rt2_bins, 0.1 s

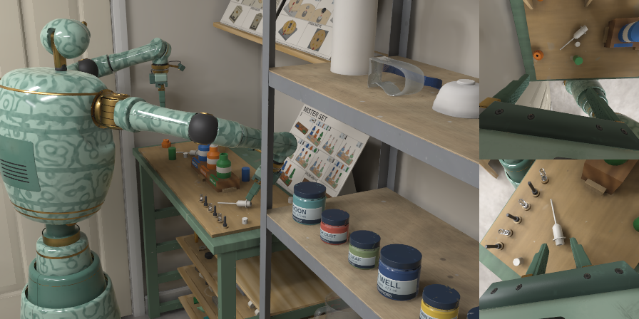R 299 -587 66, -9 47 -88, 98 20 1, 42. L 568 -8 233, 1 0 -100, -76 -64 0, 110. Base. Camera -1301 -1531 873, 80 49 -35, 53 -85 0

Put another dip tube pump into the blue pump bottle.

0 128 128 128 128 128 128 157 128 128 128 128 128 128 0 128 128 128
